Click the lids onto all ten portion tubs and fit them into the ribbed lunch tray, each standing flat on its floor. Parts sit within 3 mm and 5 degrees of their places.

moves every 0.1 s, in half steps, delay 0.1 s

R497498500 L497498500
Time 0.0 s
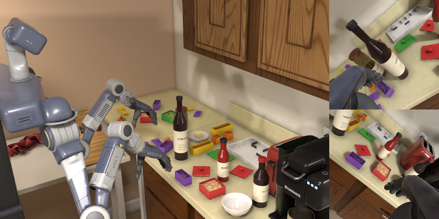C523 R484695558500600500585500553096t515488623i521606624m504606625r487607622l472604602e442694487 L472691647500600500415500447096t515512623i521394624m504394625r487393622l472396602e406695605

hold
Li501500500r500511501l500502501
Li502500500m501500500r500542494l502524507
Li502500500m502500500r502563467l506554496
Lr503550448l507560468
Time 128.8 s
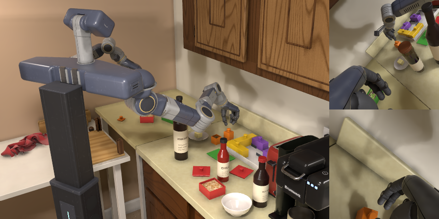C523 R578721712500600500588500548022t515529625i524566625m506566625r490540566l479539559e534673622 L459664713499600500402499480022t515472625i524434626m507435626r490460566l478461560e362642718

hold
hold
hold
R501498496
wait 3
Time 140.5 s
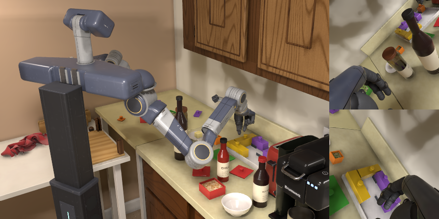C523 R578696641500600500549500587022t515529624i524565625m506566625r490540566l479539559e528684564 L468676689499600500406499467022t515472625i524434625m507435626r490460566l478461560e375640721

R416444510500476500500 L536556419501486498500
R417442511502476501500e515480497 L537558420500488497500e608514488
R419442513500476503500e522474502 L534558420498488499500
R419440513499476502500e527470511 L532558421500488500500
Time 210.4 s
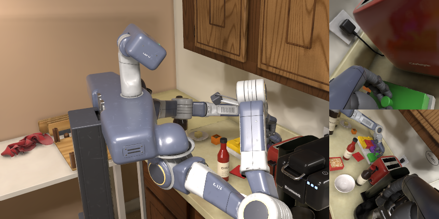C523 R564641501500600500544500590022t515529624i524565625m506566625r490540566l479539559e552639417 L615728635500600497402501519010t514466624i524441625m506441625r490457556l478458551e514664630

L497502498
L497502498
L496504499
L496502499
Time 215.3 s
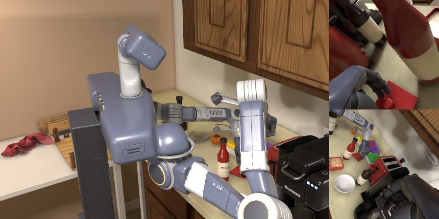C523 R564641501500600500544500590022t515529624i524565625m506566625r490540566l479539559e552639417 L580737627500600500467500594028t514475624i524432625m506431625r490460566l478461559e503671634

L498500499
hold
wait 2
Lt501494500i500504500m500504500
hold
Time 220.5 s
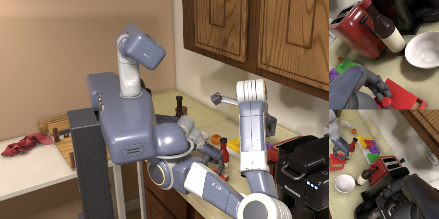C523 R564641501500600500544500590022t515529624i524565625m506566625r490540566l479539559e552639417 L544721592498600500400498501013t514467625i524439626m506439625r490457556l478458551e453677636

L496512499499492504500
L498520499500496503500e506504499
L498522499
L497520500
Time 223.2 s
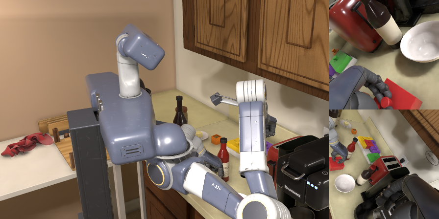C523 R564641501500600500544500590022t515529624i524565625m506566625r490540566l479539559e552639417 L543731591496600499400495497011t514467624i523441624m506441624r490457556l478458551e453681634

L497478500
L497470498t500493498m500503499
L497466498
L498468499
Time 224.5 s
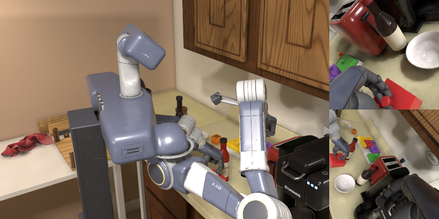C523 R564641501500600500544500590022t515529624i524565625m506566625r490540566l479539559e552639417 L544720591495600499400495497010t515466624i524440625m506440624r490457556l478458551e456678636

L544466479500492500500
L563458481501490498500e600500505
L578454488500488497500e610488502
L585456508500490497500e593480502
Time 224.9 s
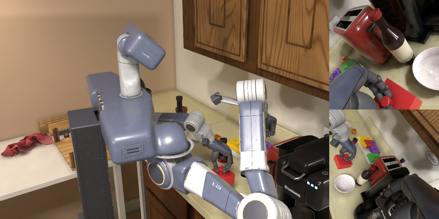C523 R564641501500600500544500590022t515529624i524565625m506566625r490540566l479539559e552639417 L554713588495600499401495491010t515466624i524440625m506440624r490457556l478458551e473680637

L583464530500492497500e567474502
L575474556e536474506
L566482575500498497500e517476508
L560488582e509480507
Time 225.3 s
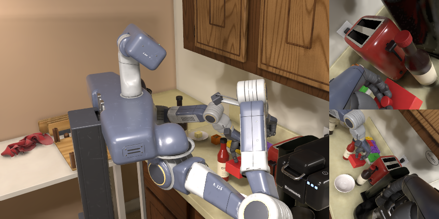C523 R565641501500600500544500590022t515529624i524565625m506566625r490540566l479539559e552639417 L573706594496600498401495485010t515466624i524440625m506440624r490457556l478458551e489674638

L557494583501500496500e508482506
L551502588501502496500e503486505
L542510592500504497500e502492504
L536514597500506497500e502492504
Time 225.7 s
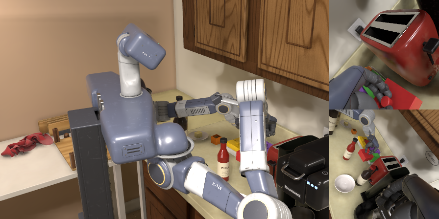C523 R564641501500600500544500590022t515529624i524565625m506566625r490540566l479539559e552639417 L586705612497600498401497485010t515466624i524440625m506440624r490457556l478458551e490670639

L532516596500506497500e506492502
L532518596500506497500e514492498
L530520592501508498500
L524518580501508498500
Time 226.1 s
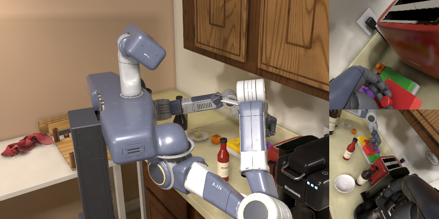C523 R564641501500600500544500590022t515529624i524565625m506566625r490540566l479539559e552639417 L594709634498600497401498490010t515466624i524440625m506440624r490457556l478458551e492669640

L519516563501506498500
L514514544
L506510528501502498500
L501504511
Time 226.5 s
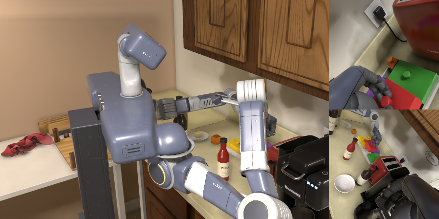C523 R564641501500600500544500590022t515529624i524565625m506566625r490540566l479539559e552639417 L599714649498600498400498494010t515466624i524440625m506440624r490457556l478458551e497667638

L499500502
hold
hold
hold
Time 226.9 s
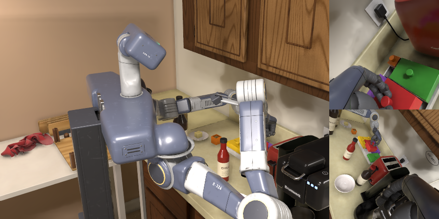C523 R564641501500600500544500590022t515529624i524565625m506566625r490540566l479539559e552639417 L600715650499600498400498495010t515466624i524440625m506440624r490457556l478458551e498668638

hold
hold
L497496498
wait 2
L498508496
L498518496501500498500
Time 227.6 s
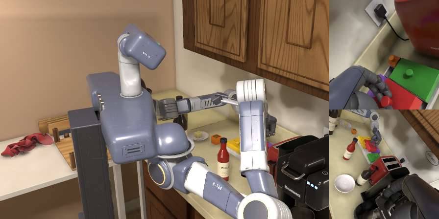C523 R564641501500600500544500590022t515529624i524565625m506566625r490540566l479539559e552639417 L600715650499600498400498495010t515466624i524440625m506440624r490457556l478458551e498668638

L498522496
L498522499
L498524499502500497500
L497524500504500495500e497510498
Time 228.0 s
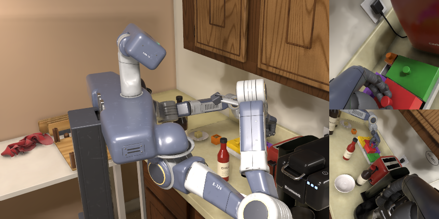C523 R564641501500600500544500590022t515529624i524565625m506566625r490540566l479539559e552639417 L600720650499600499400499495010t515466624i524440625m506440624r490457556l478458551e498670636

L499520502
L497514500i499507498
L497508498
L495502496
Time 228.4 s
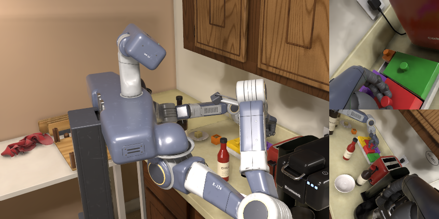C523 R564641501500600500544500590022t515529624i524565625m506566625r490540566l479539559e552639417 L600725650501600500400501495010t515466624i524441625m506440624r490457556l478458551e497672636

L494500495
L494502495
L496504499
L497506500499500502500
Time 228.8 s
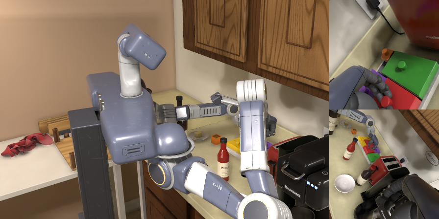C523 R564641501500600500544500590022t515529624i524565625m506566625r490540566l479539559e552639417 L600726650501600500400501495010t515466624i524441625m506440624r490457556l478458551e496673636

L500508500498500503500
L502506501498500503500
L500504500
L498502499
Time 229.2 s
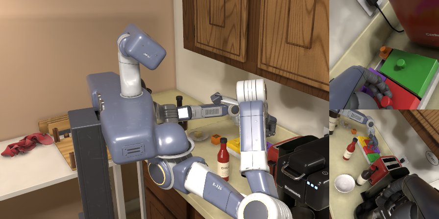C523 R564641501500600500544500590022t515529624i524565625m506566625r490540566l479539559e552639417 L600728650499600498400499495010t515466624i524441625m506440624r490457556l478458551e498673635

L498502499
L498504499
hold
L497502498502500501500
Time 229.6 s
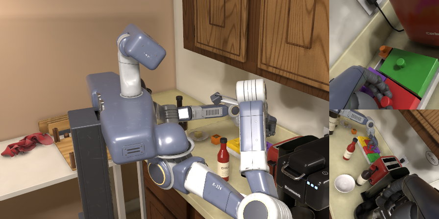C523 R564641501500600500544500590022t515529624i524565625m506566625r490540566l479539559e552639417 L600729650499600498400499495010t514466624i524442625m506440624r490457556l478458551e499674634

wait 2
Lt501495499i499503499m500503499
Lt500499500i500499500m500501500
Lt500502500i500498500m500498500
Lt500503500i500497500m500497500
Lt500504500i500497500m500496500
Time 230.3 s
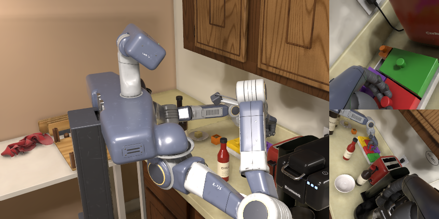C523 R564641501500600500544500590022t515529624i524565625m506566625r490540566l479539559e552639417 L600729650499600499400499495012t514466624i524440625m506439625r490457556l478458551e499673634

hold
Li500497500m500499500
Lt501503500
R498500499 L497496498m500501500
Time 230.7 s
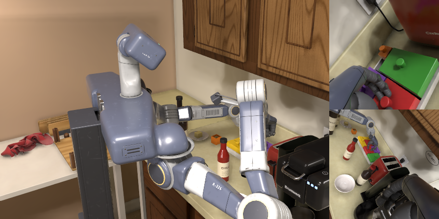C523 R564641501500600500544500590022t515529624i524565625m506566625r490540566l479539559e552639417 L600729650499600499400499495017t514469624i524438624m506436625r490457556l478458551e499674634

R497502498 L497486498t501504501i501498501
R497502498 L497472498t500502501i500499501r500501501l500501501
R497502498 L493462489498504499500t499500500r500501502
R497502498 L486460469498514499500t500499500m500499500r500502502l501502502
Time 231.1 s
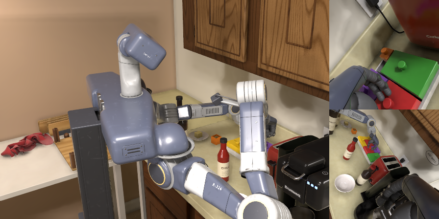C523 R564642501500600500544500590022t515529624i524565625m506566625r490540566l479539559e552639417 L600725650499600499400499495021t515472625i524435625m506437625r490457556l478458551e498673635

L479466446500524500500r500503503l501502503e481494511
L473472431500528500500r500501506l501501505
L471472427500530500500i500499500r500500505l500501505
L467472428500532500500m500499500r500500503
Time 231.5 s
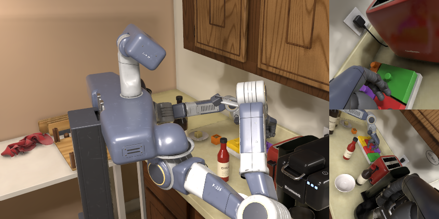C523 R564642501500600500544500590022t515529624i524565625m506566625r490540566l479539559e552640417 L595718637499600499401499513021t515471624i524436626m506436625r490460562l479461556e494672637

L466472430500532500500r500500502
L466470430500532500500r500500502l501500502
L463468430500532500500r500500502e488494506
L461470426499530502500e491494505
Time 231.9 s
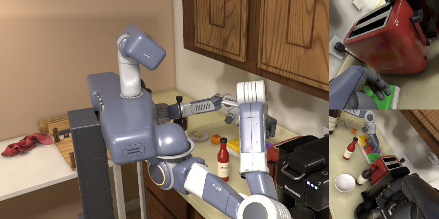C523 R564642501500600500544500590022t515529624i524565625m506566625r490540566l479539559e552640417 L589712622500600500407500537022t515471624i524435626m506435625r490460565l479461559e489673638

L459474422499528502500r500500501e493498502
L457480418500526500500e494502501
L457484415500524500500e496504499
L455488414499524502500e500506497
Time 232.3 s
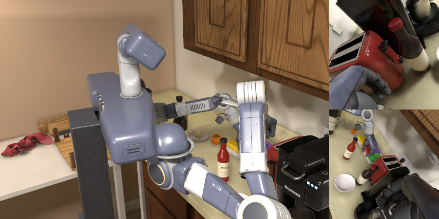C523 R564642501500600500544500590022t515529624i524565625m506566625r490540566l479539559e552640417 L580707604500600501417499556022t515471624i524435626m506435625r490460566l479461560e487673639

L454490416499524502500e501508496
L451492416498524499500e501508496
R497500500 L446496420498524499500
L440500425499524502500
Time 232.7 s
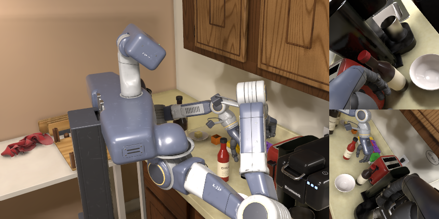C523 R564642501500600500544500590022t515529624i524565625m506566625r490540566l479539559e552640417 L570705585500600501429500570022t515471624i524435626m506435625r490460566l479461560e486675638

L436502429499524502500
L431504433500526500500
L426506439500526500500e485510496
L428508449499522502500e481508498
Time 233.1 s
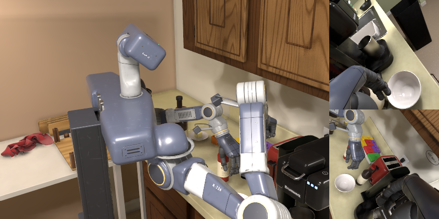C523 R564642501500600500544500590022t515529624i524565625m506566625r490540566l479539559e552640417 L555706570500600501444499583022t515471624i524435626m506435625r490460566l479461560e484678637

L438508459499518502500e484510498
L452508470500516500500e488508499
L465506480500512500500
L477502490
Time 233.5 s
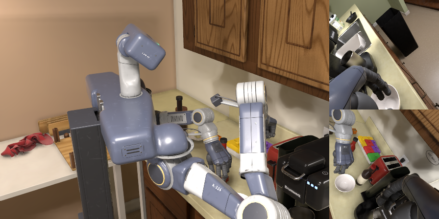C523 R564642501500600500544500590022t515529624i524565625m506566625r490540566l479539559e552640417 L543708562500600501455500589022t515471624i524435626m506435625r490460566l479461560e481680636

L488500496500502500500
L496500499
hold
hold
hold
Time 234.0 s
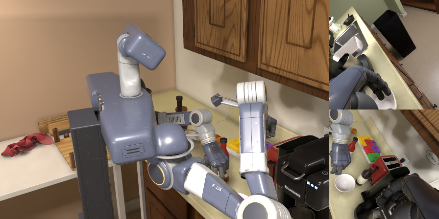C523 R564642501500600500544500590022t515529624i524565625m506566625r490540566l479539559e552640417 L541708561500600501457500590022t515471624i524435626m506435625r490460566l479461560e480680636

hold
R497500498
L499500502
hold
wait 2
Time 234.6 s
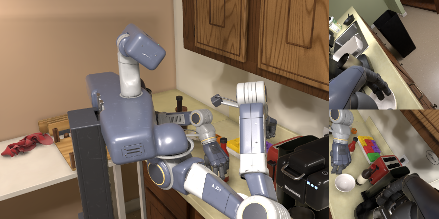C523 R564642500500600500544500590022t515529624i524565625m506566625r490540566l479539559e552640417 L541708561500600501457500590022t515471624i524435626m506435625r490460566l479461560e480680636

B500502503
B499508512
B498517526
B497527539
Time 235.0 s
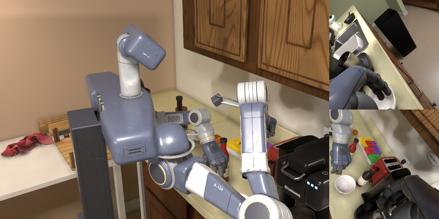C523 R564642504500600501542499591022t515529624i524565625m506566625r490540566l479539559e553640419 L540708564500600501454499589022t515471624i524435626m506435625r490460566l479461560e477680637

B495534550
B494540560
B493545567
L495498496 B492548571
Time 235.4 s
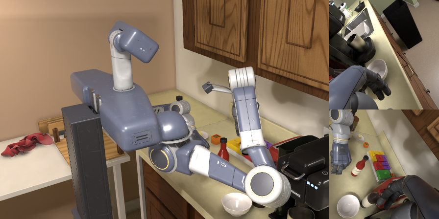C523 R557642536500600500526500596022t515529624i524565625m506566625r490540566l479539559e560639446 L523708591500600501440499580022t515471624i524435626m506435625r490460566l479461560e452680650

B492548573
B492547572
B493546568
B494542562
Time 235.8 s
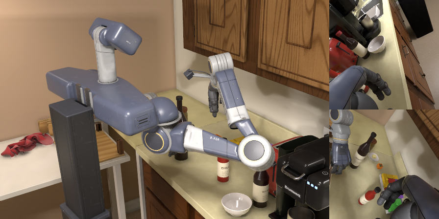C523 R540642574500600500504500600022t515529624i524565625m506566625r490540566l479539559e563640487 L495708620500600501424500565022t515471624i524435626m506435625r490460566l479461560e413680663

B495536554
B496529544
B497521531
B498512518
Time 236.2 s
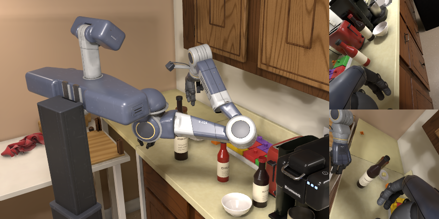C523 R523642599501600500489500599022t515529624i524565625m506566625r490540566l479539559e559640518 L471708637500600500415500553022t515471624i524435626m506435625r490460566l479461560e382680666

B500504508
B505504510
B512510522
B518517536
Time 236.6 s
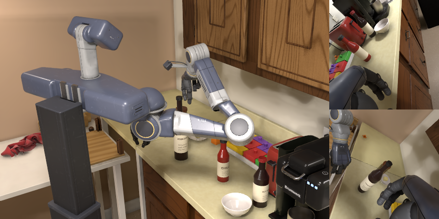C523 R521642602500600501485499599022t515529624i524565625m506566625r490540566l479539559e558640526 L468708639500600501413499549022t515471624i524435626m506435625r490460566l479461560e375680666

B523523548
B528528558
L492500504498500499500 B531531566
B533533570
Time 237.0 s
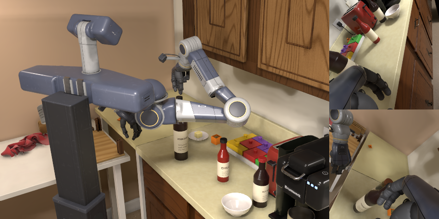C523 R511642633500600500469500595022t515529624i524565625m506566625r490540566l479539559e560639559 L452708661500600500406500535022t515471624i524435626m506435625r490460566l479461560e358680670

L501498493 B534535572
B534535572
B532533570
B529530564
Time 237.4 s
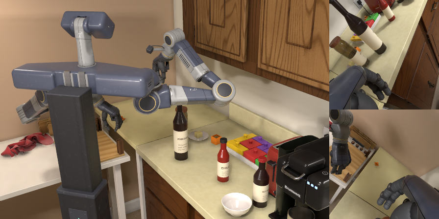C523 R490642670500600500449500586022t515529624i524565625m506566625r490540566l479539559e554640607 L427708684500600500401500513022t515471624i524435626m506435625r490460566l479461560e333680673

B526526556
B522521546
B516516534
B510509520
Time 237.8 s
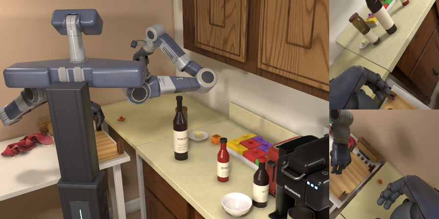C523 R468642693501600500436500577022t515529624i524565625m506566625r490540566l479539559e542640644 L404708696500600500400500497022t515471624i524435626m506435625r490460566l479461560e312680670

B504503508
hold
hold
R501500498
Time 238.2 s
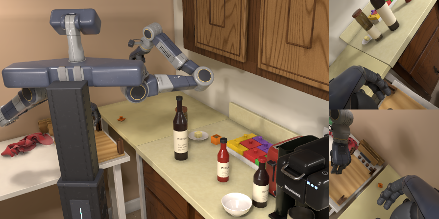C523 R466642696500600500434500575022t515529624i524565625m506566625r490540566l479539559e538640652 L401708697500600500400500495022t515471624i524435626m506435625r490460566l479461560e308680669

hold
hold
hold
hold
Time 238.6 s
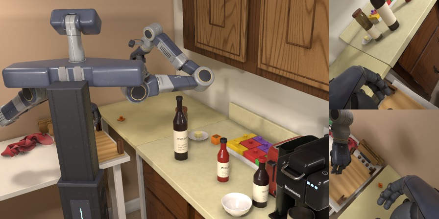C523 R466642696500600500434500575022t515529624i524565625m506566625r490540566l479539559e538640652 L401708698500600500400500495022t515471624i524435626m506435625r490460566l479461560e308680669

hold
hold
R494506511
R486512527500502500500
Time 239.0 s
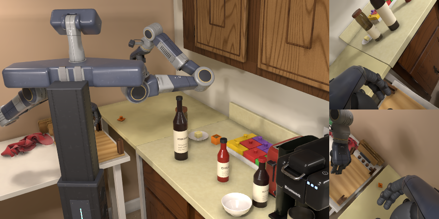C523 R466642696500600500434500575022t515529624i524565625m506566625r490540566l479539559e538640652 L401708697500600500400500495022t515471624i524435626m506435625r490460566l479461560e308680669

R481520541500504500500
R475526551500506500500
R469532565500508500500
R465536574503508500500e476498547
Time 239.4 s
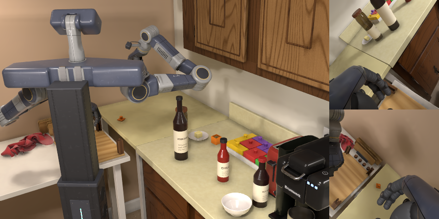C523 R461647707500600500437500578022t515529624i524565625m506566625r490540566l479539559e536640658 L401708698500600500400500495022t515471624i524435626m506435625r490460566l479461560e308680669

R463538580503508500500e476500547
R463540583502508501500e472504549
R464540581502508501500
R463540580503508500500
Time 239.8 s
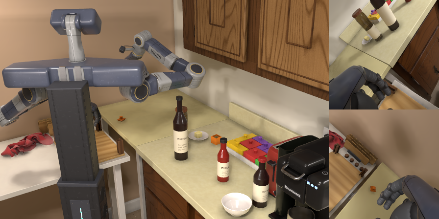C523 R453657725500600499442501581022t515529624i524565625m506566625r490540566l479539559e530640669 L401708698500600500400500495022t515471624i524435626m506435625r490460566l479461560e308680669

R463540580503508500500
R464540581502510501500
R464540581502510501500e456504547
R463540583503508500500
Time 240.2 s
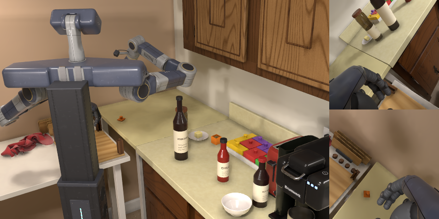C523 R445666743500600499447500585022t515529624i524565625m506566625r490540566l479539559e521643680 L401708698500600500400500495022t515471624i524435626m506435625r490460566l479461560e308680669

R463538583503508500500
R464538581502508501500
R464540581502508501500e441504540
R464542578503508500500e438504537
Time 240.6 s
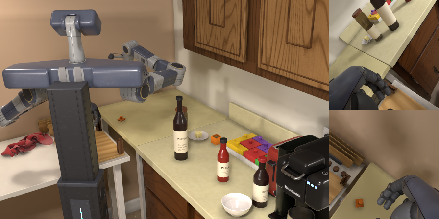C523 R437675762500600499452501588022t515529624i524565625m506566625r490540566l479539559e510644690 L401708698500600500400500495022t515471624i524435626m506435625r490460566l479461560e308681670

R468550574503508500500
R472564565502508501500
R478576551502506501500
R484586536503504500500
